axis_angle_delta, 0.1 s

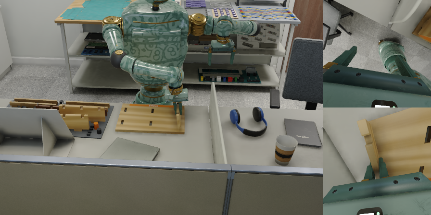R 546 68 68, 2 13 -99, -18 -97 -13, 12. L 333 327 233, 0 0 -100, 0 -100 0, 110. Base. Camera 2011 -217 1007, -84 11 -52, 13 99 1

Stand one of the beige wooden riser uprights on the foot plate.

right position: 0.1 0.2 -0.2; rotation: -1.00 0.10 0.00 4.5; gripper: 0.0
left position: 0.0 0.0 0.0
base: 0.0 0.0 0.0
